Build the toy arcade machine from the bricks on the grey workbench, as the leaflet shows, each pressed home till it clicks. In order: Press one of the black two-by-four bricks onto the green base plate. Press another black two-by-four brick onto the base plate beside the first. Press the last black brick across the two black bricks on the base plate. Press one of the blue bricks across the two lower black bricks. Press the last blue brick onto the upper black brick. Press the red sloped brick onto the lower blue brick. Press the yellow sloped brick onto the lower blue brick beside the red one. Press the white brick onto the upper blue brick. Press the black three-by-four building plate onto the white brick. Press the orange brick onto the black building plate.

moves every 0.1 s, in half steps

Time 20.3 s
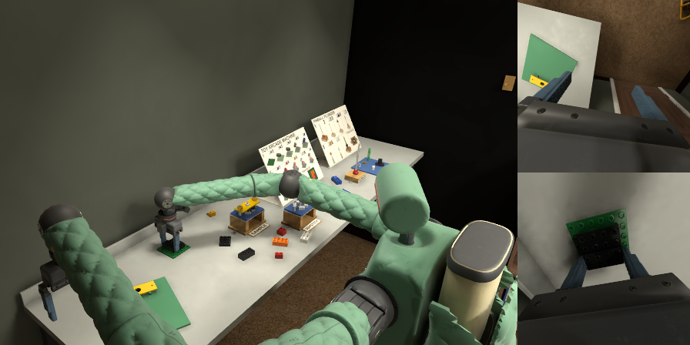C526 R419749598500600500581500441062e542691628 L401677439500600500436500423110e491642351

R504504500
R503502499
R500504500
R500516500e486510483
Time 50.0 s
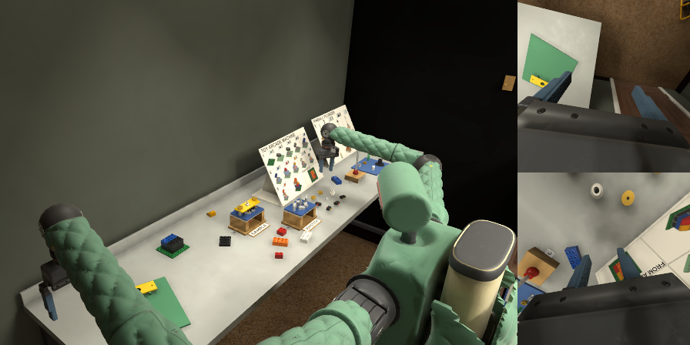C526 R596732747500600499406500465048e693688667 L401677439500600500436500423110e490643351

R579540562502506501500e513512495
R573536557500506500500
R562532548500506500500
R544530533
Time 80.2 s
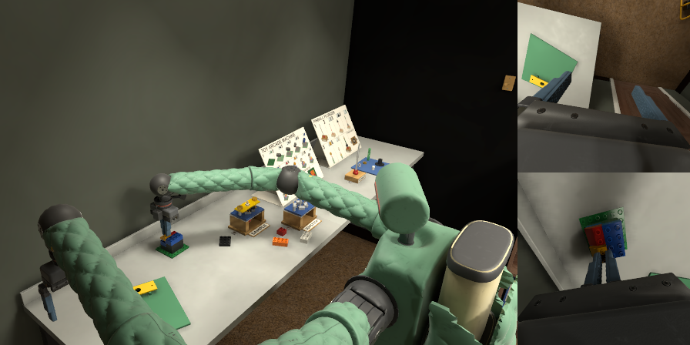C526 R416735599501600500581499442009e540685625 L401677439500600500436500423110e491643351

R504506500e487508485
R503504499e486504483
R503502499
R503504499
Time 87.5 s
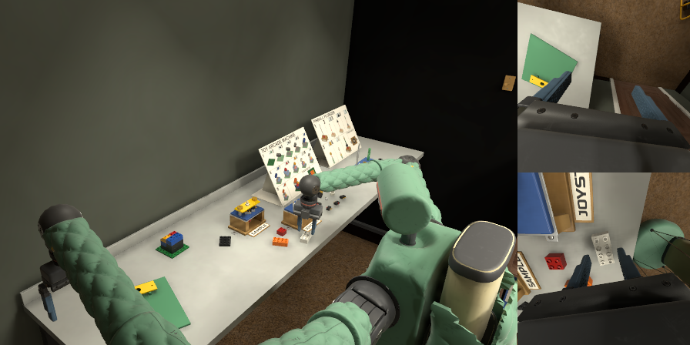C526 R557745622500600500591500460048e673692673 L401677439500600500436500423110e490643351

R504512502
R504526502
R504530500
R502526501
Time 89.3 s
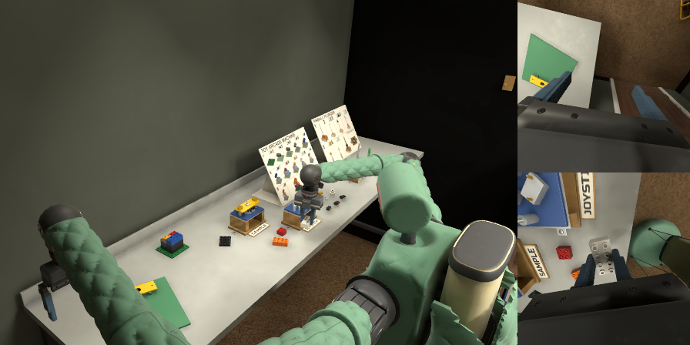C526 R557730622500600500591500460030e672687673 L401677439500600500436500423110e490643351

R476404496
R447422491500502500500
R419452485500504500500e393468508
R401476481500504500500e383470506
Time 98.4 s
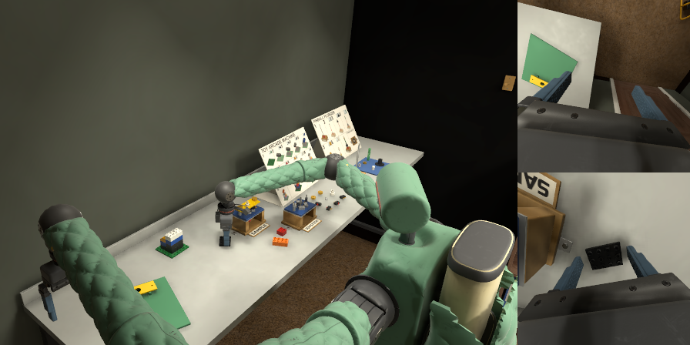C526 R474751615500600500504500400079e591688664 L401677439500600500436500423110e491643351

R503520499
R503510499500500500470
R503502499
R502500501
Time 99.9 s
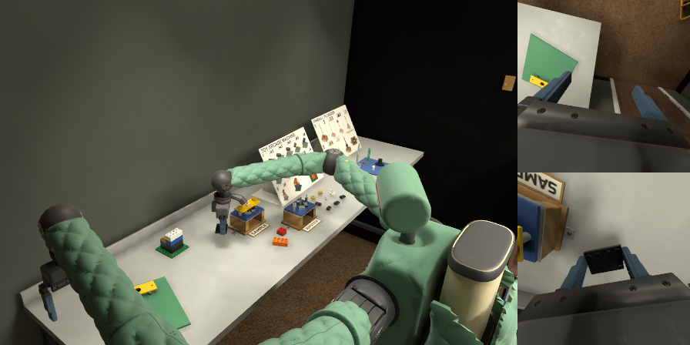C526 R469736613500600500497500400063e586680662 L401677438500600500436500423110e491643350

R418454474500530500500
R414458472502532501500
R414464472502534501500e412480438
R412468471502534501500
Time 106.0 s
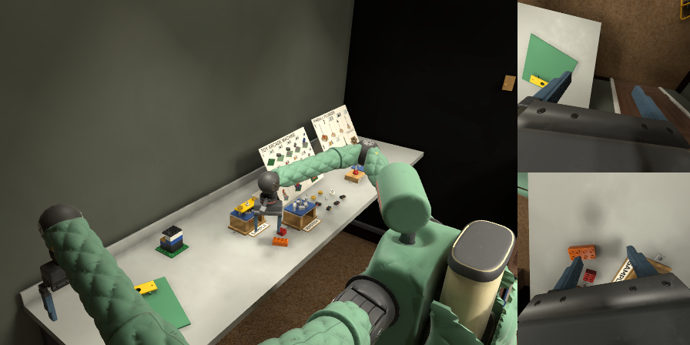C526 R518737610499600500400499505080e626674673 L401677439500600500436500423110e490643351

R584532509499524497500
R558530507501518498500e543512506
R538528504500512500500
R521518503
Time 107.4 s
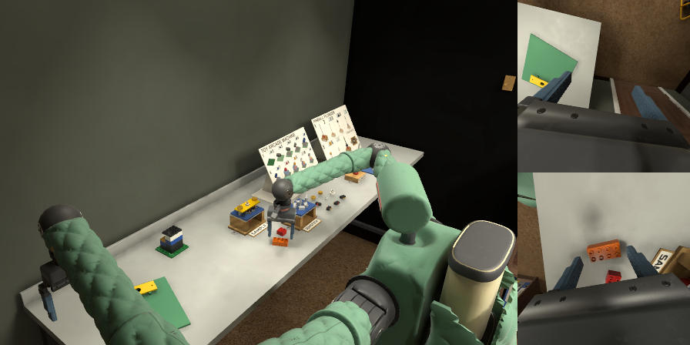C526 R530745612500600500402500518080e639678675 L401677439500600500436500423110e490643351

R502514501
R502528501
R504532502
R504524502
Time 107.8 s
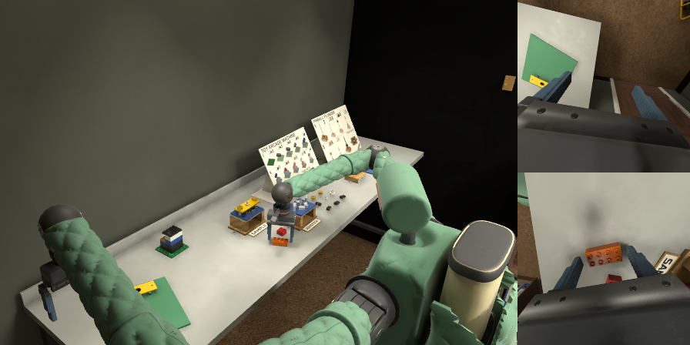C526 R530749612500600500402500518080e638681675 L401677439500600500436500423110e490643351

R503516499
R503508499500500500470
R503504499
hold
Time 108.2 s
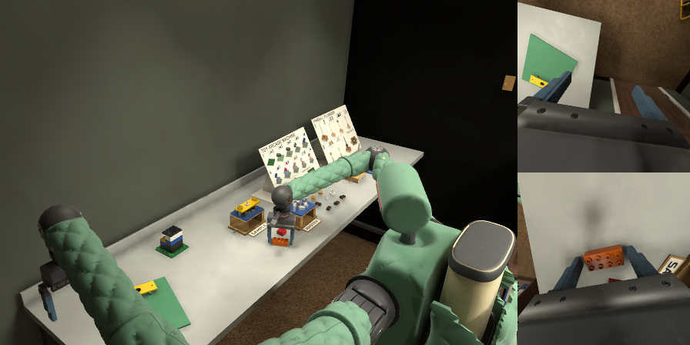C526 R530752612500600500402500518074e638682675 L401677439500600500436500423110e490643351

hold
hold
hold
hold
R502474501
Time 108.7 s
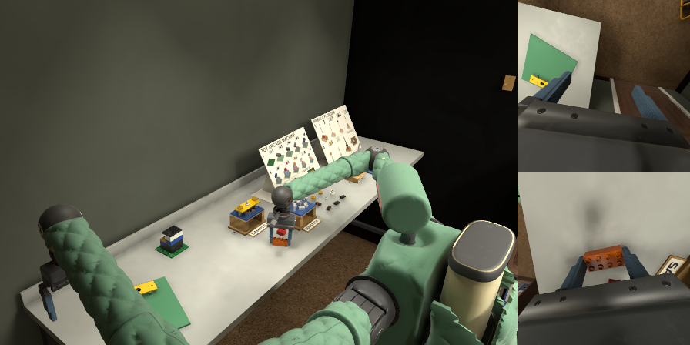C526 R530752612500600500402500518062e638682675 L401677439500600500436500423110e490643351

R497448501500498500500e491474496
R475430497500492500500
R448426494500484500500
R421436490500476500500
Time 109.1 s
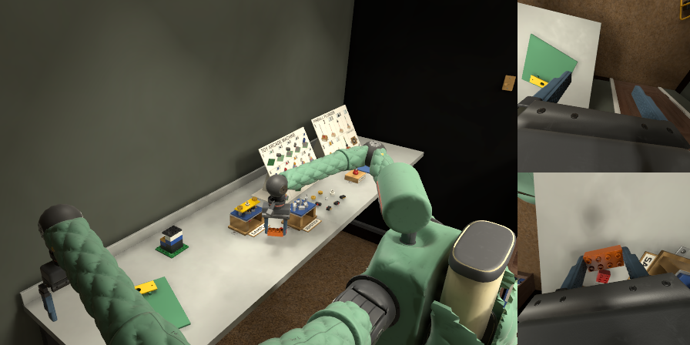C526 R524740611500600500401500512062e633676674 L401677438500600500436500423110e490643351

R406450490500472500500
R399460489500470500500e397482480
R399462491499470502500e400480474
R399462489501470503500
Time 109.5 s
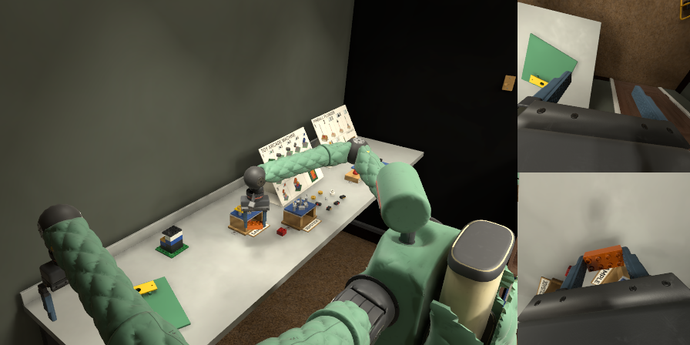C526 R500730609501600500401501488062e614671670 L401678439500600500436500423110e490643351

R399466489501470503500
R399470489501468503500
R395474490499468502500
R397478490500470500500e399498456
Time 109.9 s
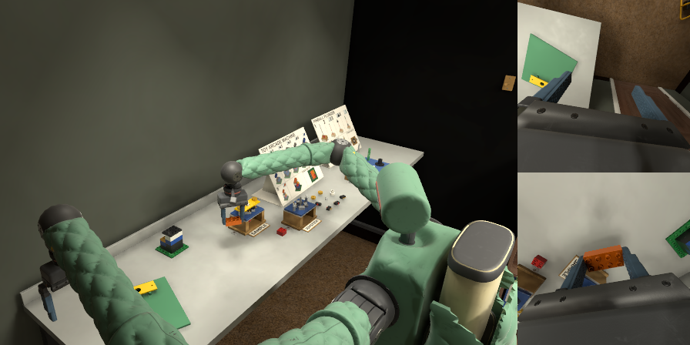C526 R478724607501600499406500466062e595670663 L401677439500600500436500423110e490643351

R395478490502468501500e397500451
R394480487501468503500e399504447
R396484488501468503500e402510445
R395488490501468503500e401506437
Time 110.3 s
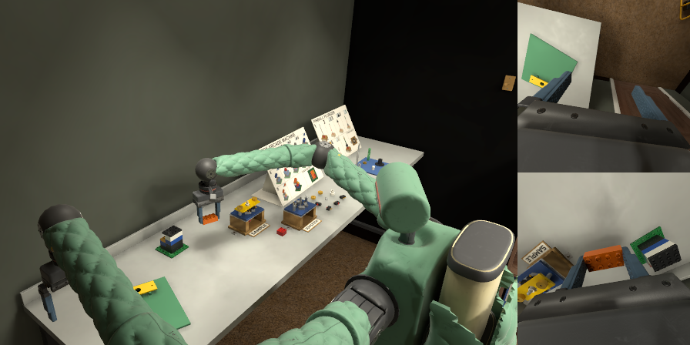C526 R455721604500600500417500444062e575669653 L401677439500600500436500423110e490643351

R397492490502468501500
R395494490500468500500
R397498490499470502500
R405500492501472503500
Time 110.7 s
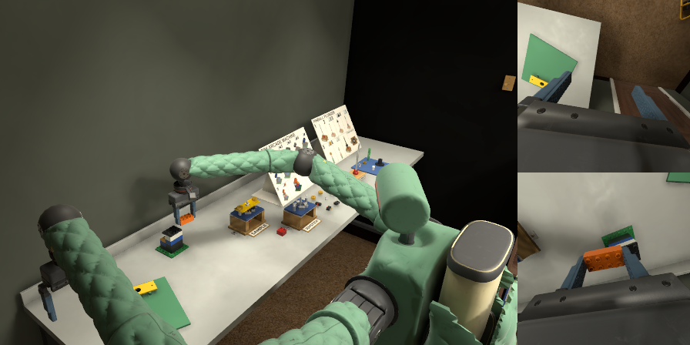C526 R432721602501600499432500427062e556671639 L401678439500600500436500423110e491643351

R422502493501476503500
R443510494501482503500e441514440
R464516497501488503500e456516456
R483510499
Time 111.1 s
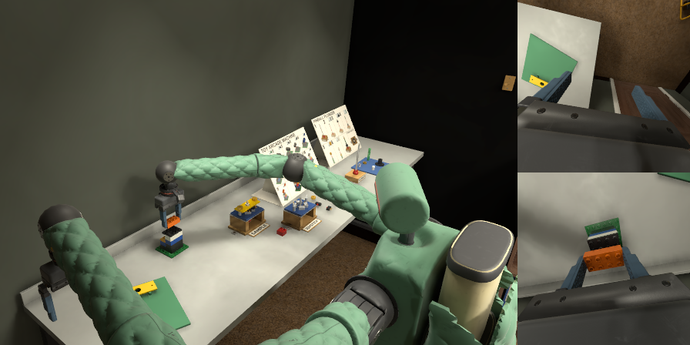C526 R421723601500600500441500419062e546673629 L401677439500600500436500423110e491643351

R495508502500496500500
R499502502
hold
hold
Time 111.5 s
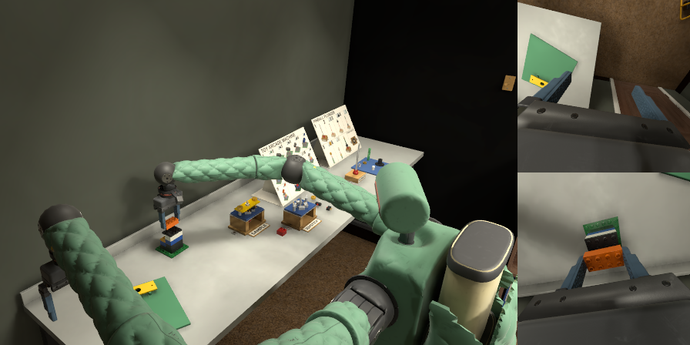C526 R420724601500600500442500419062e545674628 L401677439500600500436500423110e491643350

hold
R504496500
hold
R504496500
R506496501
hold
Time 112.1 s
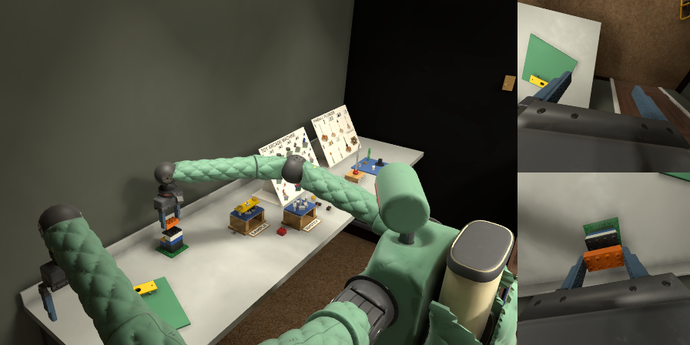C526 R420724601500600500442500419062e545674628 L401677439500600500436500423110e491643350

hold
R503496499
hold
R502502501
R501514503
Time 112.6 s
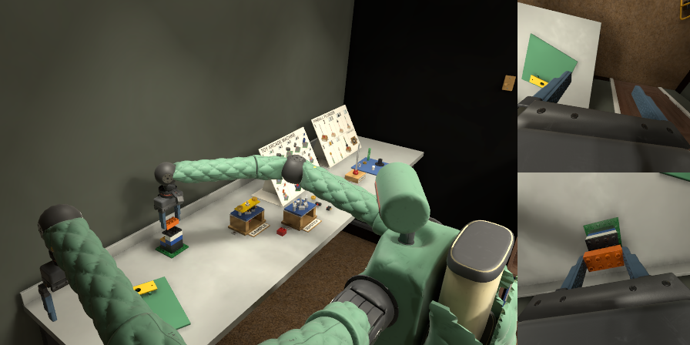C526 R420724601500600500442500419062e545674628 L401677439500600500436500423110e491643350

R501522503
R501520503
R502512501
R503504497
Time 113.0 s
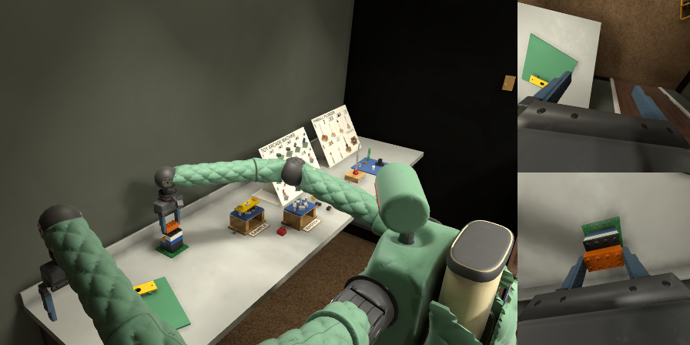C526 R420729601500600500442500419062e544677629 L401677439500600500436500423110e491643351

hold
R507500499
R505500502500502500500
R503502503
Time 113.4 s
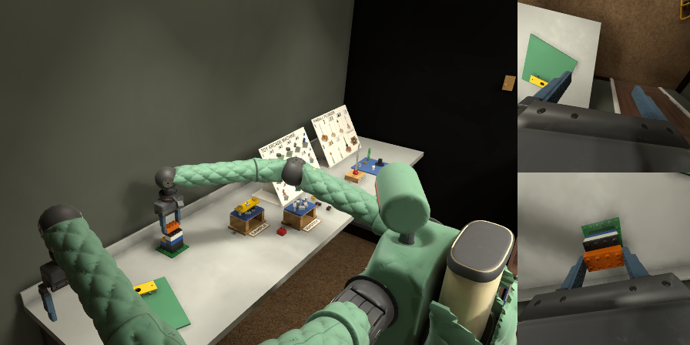C526 R420729601500600500442500419062e545677629 L401677439500600500436500423110e491643351

R501512503
R502524501
R502530501
R502530501500500500500
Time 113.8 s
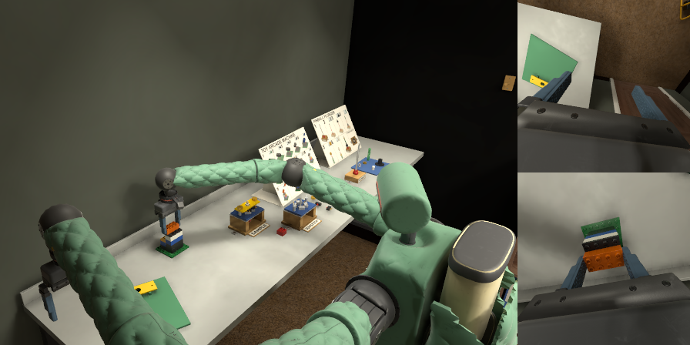C526 R420730601500600500441500419063e544678629 L401677438500600500436500423110e490642351

hold
hold
R502512501
R502500501e491500487
R502498501
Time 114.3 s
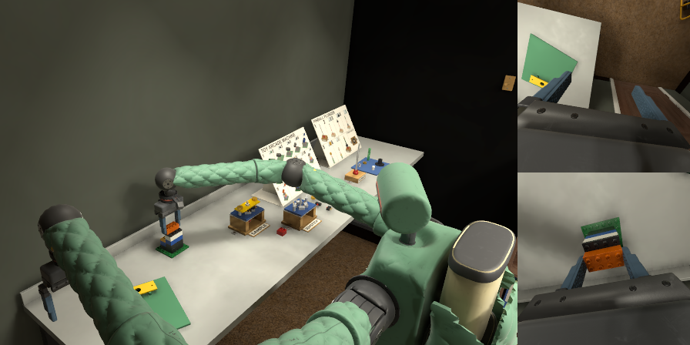C526 R420730601500600500441500419062e544678629 L401678439500600500436500423110e490642351

R504496500500500500510
hold
hold
hold
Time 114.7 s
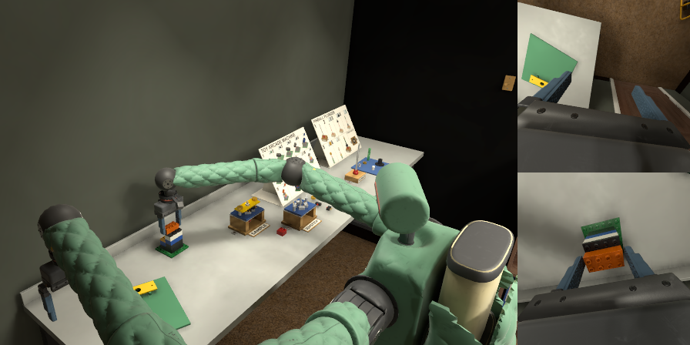C526 R420730601500600500441500419072e545677629 L401677439500600500436500423110e491643351

hold
hold
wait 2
R504472500
R509446500500500500538
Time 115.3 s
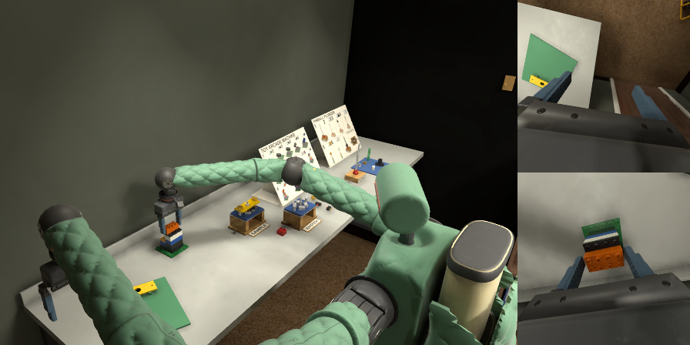C526 R420728601500600500441500419072e545676629 L401677439500600500436500423110e491643351

R536428499
R566426495e533468528
R590434495e554464545
R602452494
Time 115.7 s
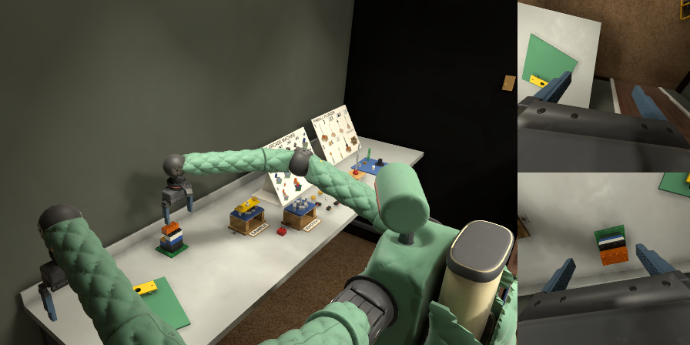C526 R432714600500600500441500419110e554668636 L401677439500600500436500423110e491643351

R599470495
R588480494
R564496494
R546506495
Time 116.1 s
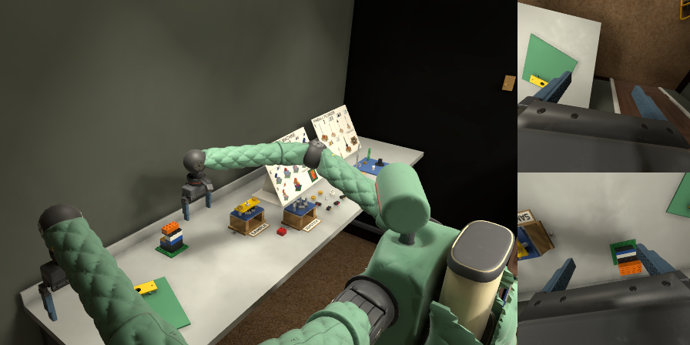C526 R449710599500600501441500419110e567666646 L401677439500600500436500423110e491643351

R528510497
R515506500
hold
hold
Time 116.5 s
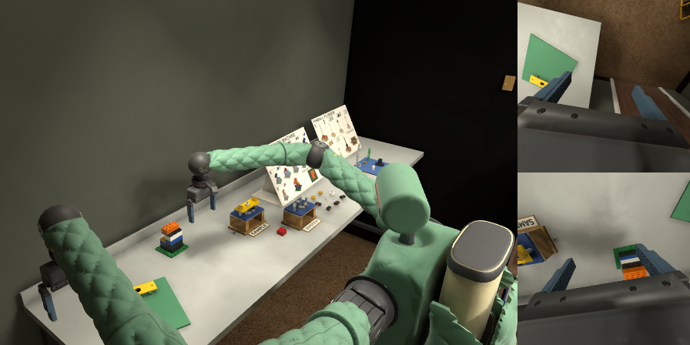C526 R452712598500600500441500419110e569667648 L401677439500600500436500423110e491643351

hold
hold
hold
R503498499
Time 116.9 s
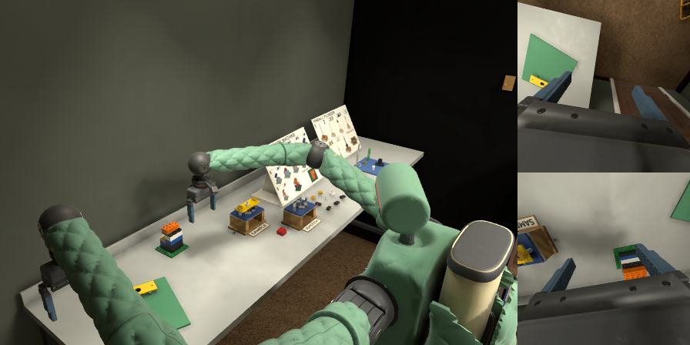C526 R452712599500600500441500419110e569667648 L401677439500600500436500423110e491643351

hold
hold
R502496501
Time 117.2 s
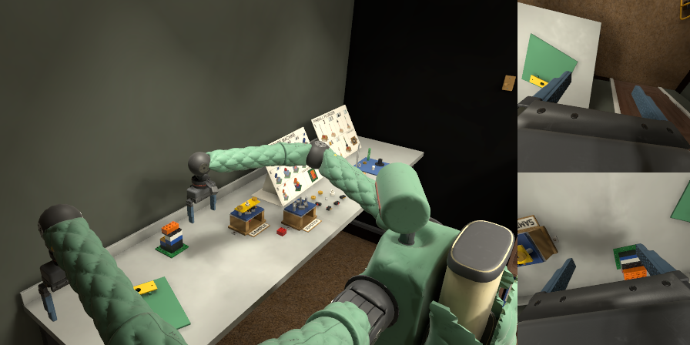C526 R452713598500600500441500419110e569667648 L401677439500600500436500423110e491643351

hold
hold
hold
hold
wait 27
done
